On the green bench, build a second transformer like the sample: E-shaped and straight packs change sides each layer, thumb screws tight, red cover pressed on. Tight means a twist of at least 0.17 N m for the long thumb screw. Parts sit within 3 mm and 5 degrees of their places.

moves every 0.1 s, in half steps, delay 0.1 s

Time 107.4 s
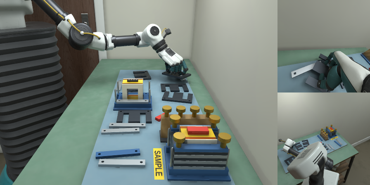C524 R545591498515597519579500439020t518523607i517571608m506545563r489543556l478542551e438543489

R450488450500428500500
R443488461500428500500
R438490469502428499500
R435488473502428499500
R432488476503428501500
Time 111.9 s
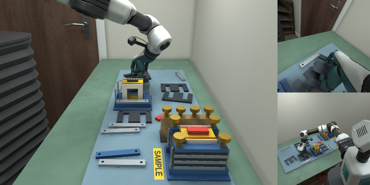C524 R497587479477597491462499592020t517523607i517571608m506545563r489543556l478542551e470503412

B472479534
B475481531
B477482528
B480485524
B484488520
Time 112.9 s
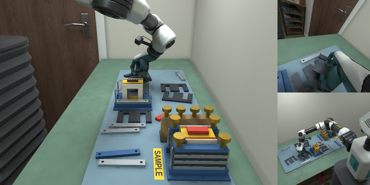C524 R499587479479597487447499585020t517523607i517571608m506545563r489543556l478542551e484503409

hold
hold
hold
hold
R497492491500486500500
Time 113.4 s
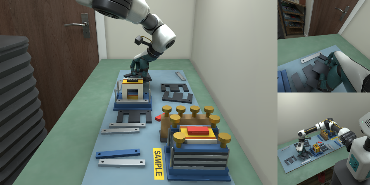C524 R499587479479597487447500585020t517523607i517571608m506545563r489543556l478542551e484503409

R494492483500472500500
R493492475499456498500
R493494469497448499500
R491494465497442499500
R488496462498438501500
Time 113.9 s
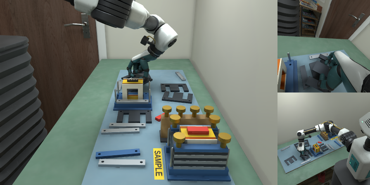C524 R498587474484597481424500565020t517523607i517571608m506545563r489543556l478542551e483509411

R489496459500436500500
R489496459500436500500
R491496463499442498500
R490496467497448499500t502519491i503483493
R493500475498462501500
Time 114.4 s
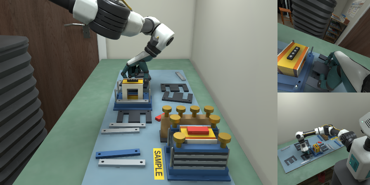C524 R497588464497597475401501514020t517523607i517571608m506545563r489543556l478542551e480517414

R494504483498474501500
R495502491500486500500
hold
R497494499
hold
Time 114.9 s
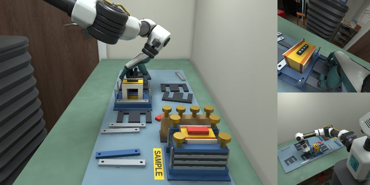C524 R496589461500597475400500502019t517524607i517571609m506545563r489543556l478542551e478520414

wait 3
R499498496499500503500
R498500494498500505500
R497502492498500505500
R497500492499500504500
hold
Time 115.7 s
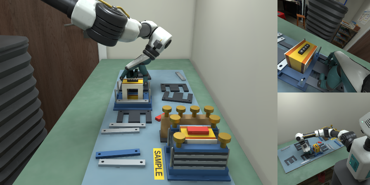C524 R496590460497596474400497502019t517524607i517572609m506545563r489543556l478542551e478521415

R499496496
hold
hold
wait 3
R496494499498500501500
R497494499
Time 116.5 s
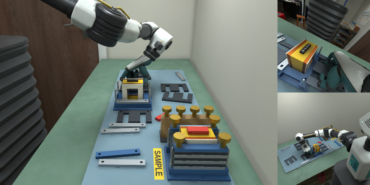C524 R496590460496596474400496502019t517524607i517572609m506545563r489543556l478542551e477522415

R496494495
R499492492
R498492488
R498494488
R495494487
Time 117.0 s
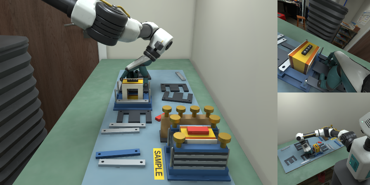C524 R496590458496596473400496502019t517524607i517572609m506545563r489543556l478542551e478521414

R497494486
R498494488
R498494488
R498494488
R498494488
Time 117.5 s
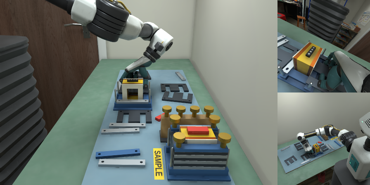C524 R496590455496596473400496502019t517524607i517571609m506545563r489543556l478542551e479518412

R495494487
R498492488
R498494488
R498494488
R497494486
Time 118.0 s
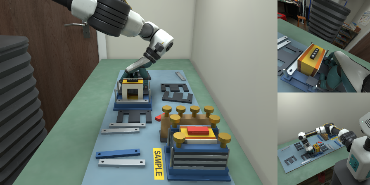C524 R496590452496596473400496502019t517524607i517571609m506545563r489543556l478542551e480514410

R498492488
R496494489
R498494488
R496496489
R498500494
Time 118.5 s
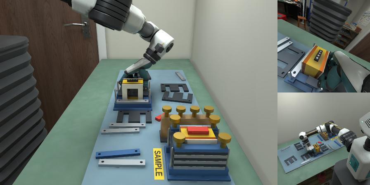C524 R496590449496596473400496502019t517524607i517571609m506545563r489543556l478542551e482510408

R497504499
R498504501
R497494499
hold
hold
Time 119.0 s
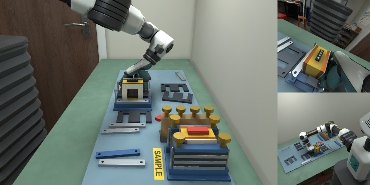C524 R496591448496596473400496502019t517524607i517572609m506545563r489543556l478542551e482510408

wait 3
Rt501517493
R498496501t500508497i501491497
Rt500499500i500501500
Rt500497500i500502500
Ri500503500
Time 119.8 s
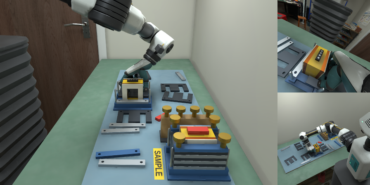C524 R496591449496596473400496502019t517524607i516572609m506545563r489543556l478542551e482510408

hold
Rt500498500
R497492499
R497484499i500501500
R497482514506500498500
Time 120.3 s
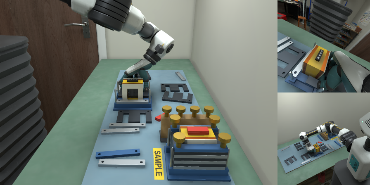C524 R496591449496596473400496502023t517521606i516574609m506545563r489543556l478542551e482510408

R496486536515500495500t500498501
R495494551521500494500m500500501r500500501l500500501
R495498557523500494500t499500500i500499499m500499505r500500502l501498503
R497504546519500495500m500499506r500498506l501497504
R497512527m500500506r500499504l501499504
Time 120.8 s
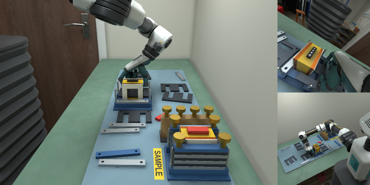C524 R496589458499599485400499502025t517520607i516575609m506545564r489543557l478542552e483507408

R498520511i500499499m500500506r501497504l500500502
R498524505m500500505r501498503l500500502
R498518494m500499504r500499503
R496506482r500500502l500500502
R495498470r500500502
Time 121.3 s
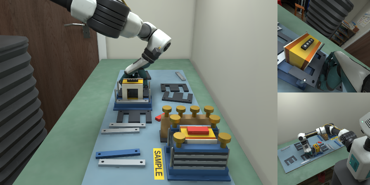C524 R496594461500599489400500502023t516521607i516574607m506544573r490539564l478540557e480515409

R496496465r500500502l501500502
R497496469r500501501
R499496479t501500500
R498496488l500499501
R498496490
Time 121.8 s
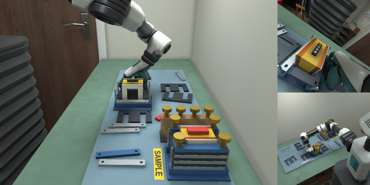C524 R496595455500599489400500502023t516521607i516574607m506543574r490540566l479540559e483506406

hold
R498496494
Ri500499501
hold
Rt501499499
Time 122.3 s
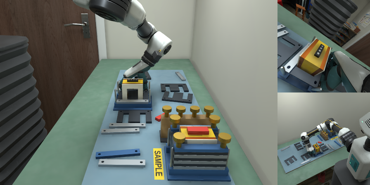C524 R496595453500599489400500502022t516521607i516573608m506543574r490540566l478539560e483504406

hold
R497496499
R496494501i500500499
R498488511t501500500
R499482520503502501500
R497484516t500500501
hold
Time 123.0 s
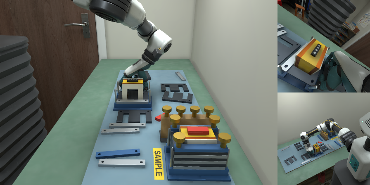C524 R496593456500599490400500503023t517520606i517573607m506543574r490540566l478539560e483505407

hold
hold
Rt499501500
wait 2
R500480506500502500500t501505500i501495500
R504462518502508499500t501505499i501496499l500500499
R513448542504516499500t501504500i501496500l501500500
R521442565506526498500t500505498i500495498m500500499r500500499l501500499
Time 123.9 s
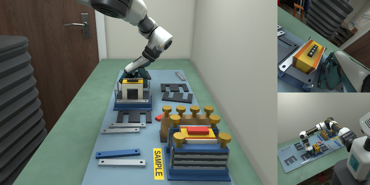C524 R496590457499600490400500505018t517524606i517570607m506543574r490540566l478539560e485501408

R527438580506532500500t500501500i500499501m500500501r500500501l500500501
R528436583508534499500t500503499i501495499m500500499r500500499l500500499
R526438584508534497500t500497501i500501501m500500501r500500501l500500501
R526440582508534497500t500498501i499502501
R521446571506530498500t500498501i499503501
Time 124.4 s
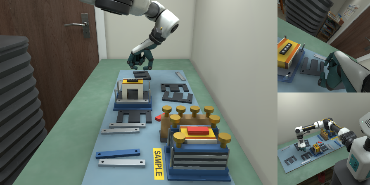C524 R503575476499600496405500530012t517527606i518565607m506543573r490540565l479539559e485502413

R519456557505524496500
R510472535503514497500
hold
hold
hold
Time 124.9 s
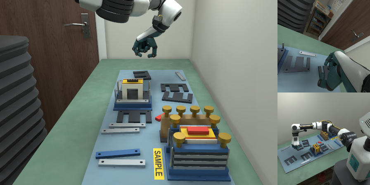C524 R508567488500600499411500546015t517525607i517568608m506543574r490540566l479539560e484506417

hold
hold
hold
B501502495
B504504487
B506507477
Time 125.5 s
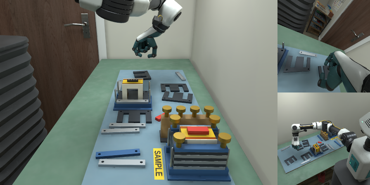C524 R508567488500600499411500546015t517525607i517568608m506543574r490540566l479539560e484506417

B509511468
B511514460
B514516452
B516518443
B518520437
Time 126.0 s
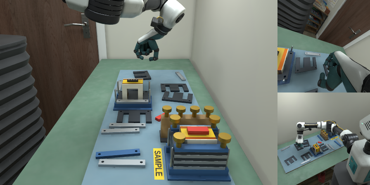C524 R509567474500600499418500557015t517525607i517568608m506543574r490540566l479539560e477506407

R498498501 B520522431
B521523427
B522524422
B523525420
B524526419
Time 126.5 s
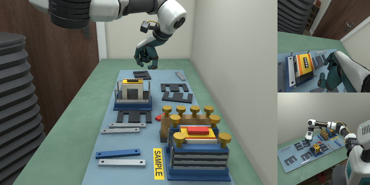C524 R507567448500600500436500577015t517525607i517568608m506543574r490540566l479539560e459506391

B524526418
B524525419
B523524421
B522524424
B521523428
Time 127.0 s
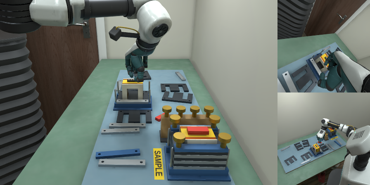C524 R496567419500600500462500592015t517525607i517568608m506543574r490540566l479539560e433506379

B519521432
B517519438
B515517446
B513515454
B511513462
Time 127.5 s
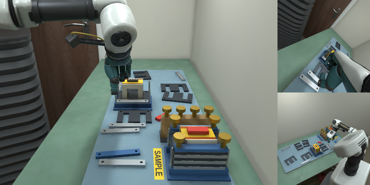C524 R482567398500600500485500599015t517525607i517568608m506543574r490540566l479539560e411506376

B508510471
B506507479
B503503489
hold
hold
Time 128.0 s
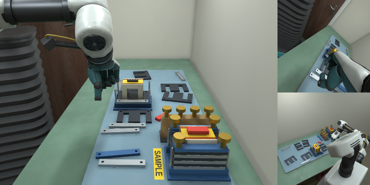C524 R474567391500600500495500600015t517525607i517568608m506543574r490540566l479539560e402506376

hold
hold
hold
R499524504
R499554504
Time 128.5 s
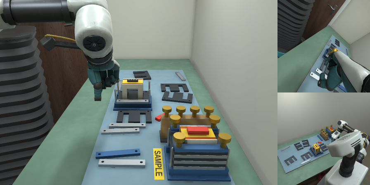C524 R474567391500600500495500600015t517525607i517568608m506543574r490540566l479539560e402506376

R502578506
R501582504
R500578506499500498500
R499568504
R499554503
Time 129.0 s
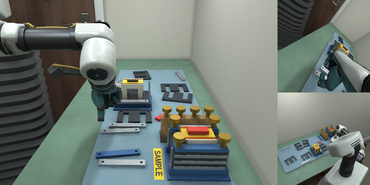C524 R475585392499600500495500600015t517525607i517568608m506543574r490540566l479539560e404521384

R497542503
R497522503
hold
hold
hold
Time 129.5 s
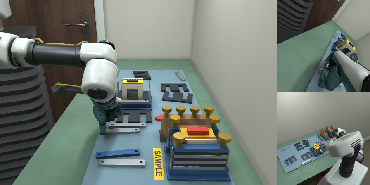C524 R475594392500600500495500600015t517525606i517568608m506543574r490540566l479539560e406526389

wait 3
R500504500
R501518497
R502524499
R501516502
R499504503500500500500
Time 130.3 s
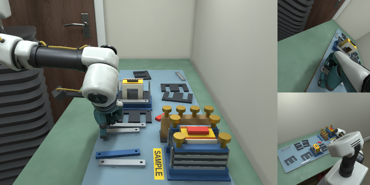C524 R476597391500600500495500600015t517525606i517568608m506543574r490540566l479539560e408528392

R496500501
R496498501t501505500i501495500
hold
hold
Rt500502500i500495500
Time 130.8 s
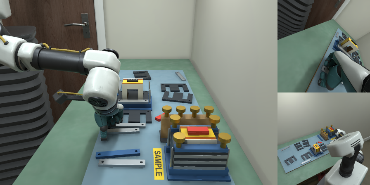C524 R476599391500600500495500600010t518529607i518565608m506543574r490540566l479539560e409528393

Ri500495500
Rt499497500i500498500
Rt500505497i501494497m500500499r500500498l500500499
R498500501t501513493i502488492m500500497r500500497l501500497
Rt502520490i504483489
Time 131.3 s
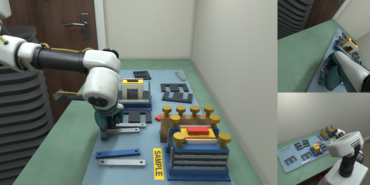C524 R476599391500600500495500600008t517529606i518561608m506543574r490540566l479539560e409528393

Rt502518491m500500497r500500497
R497500503t502520490i504481489m500500497r500500497l501500497
Rm500500497
Rm500500497r500500497
Ri504480488m500500497r500500497l500500498
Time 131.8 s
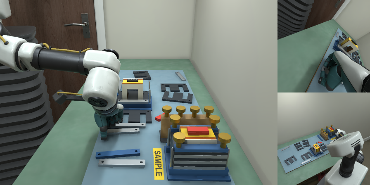C524 R476599391500600500495500600005t518531606i518561608m506543569r490540561l480539555e409528393

R497500503
Rm500500497r500501497l500501498
hold
hold
R497500503m500501498r499501499l500501499
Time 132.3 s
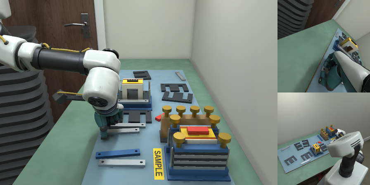C524 R476599391500600500495500600005t518531606i518561608m506543565r491541557l479540552e409528393

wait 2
R497476503m500501499r500501499l500501499
R497452503
R499422503
R497404503501500502500
R492398507501500508500
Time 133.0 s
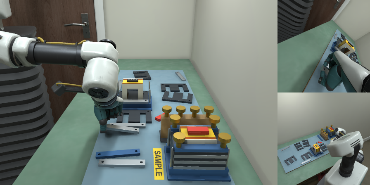C524 R476591391500600500495500600006t518531607i519560608m506545563r490542556l478541551e406525388

R485406512500500517500
R468422529498500530500
R450438544497500539500
R442456551498500541500
R446468545498500535500
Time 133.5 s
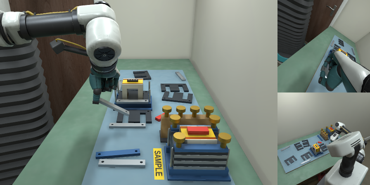C524 R470571396482598499495500600006t518531607i519560608m506545562r490542556l478541551e405516382

R464482530499500522500
hold
hold
hold
hold
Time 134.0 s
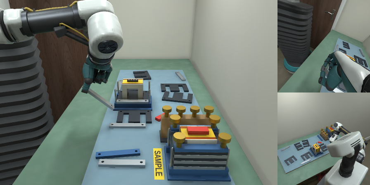C524 R462567402466594498495500600006t518531607i519560608m506545562r490542556l478541551e404516381

hold
hold
R497498503
hold
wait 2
B501501500
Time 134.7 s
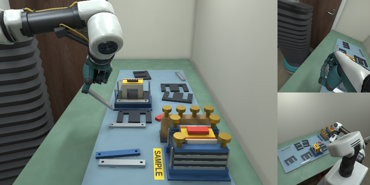C524 R462567402466594498495500600006t518531607i519560608m506545562r490542556l478541551e404516381

B505508499
B511518498
B514524497
R502492512 B512521497
hold
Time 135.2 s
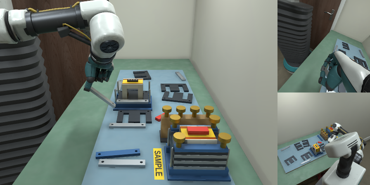C524 R463567408466594498495500600006t518531607i519560608m506545562r490542556l478541551e405516388

hold
hold
hold
R498494507500500500500
hold
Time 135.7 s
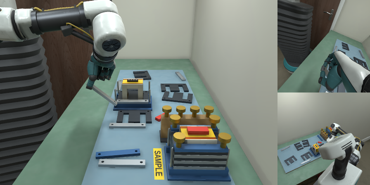C524 R463568410466594499496500600006t518531607i519560608m506545562r490542556l478541551e405516391

hold
hold
hold
hold
hold
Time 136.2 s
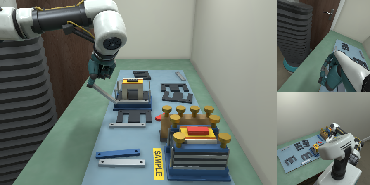C524 R464567412466594499496500600006t518531607i519560608m506545562r490542556l478541551e406516391

R497460503
R498426505499500498500
R506406517498500494500
R513412536498500488500
R528440566499500479500
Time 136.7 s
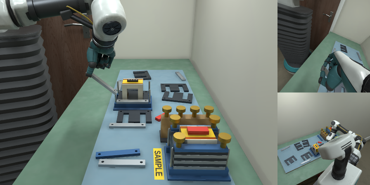C524 R464557412467594498496501600006t518531607i519560608m506545562r490542556l478541551e405509387

R540472592499500473500
R548494610497500469500
R552496613497500467500
R551496611497500467500
R548500608497500469500
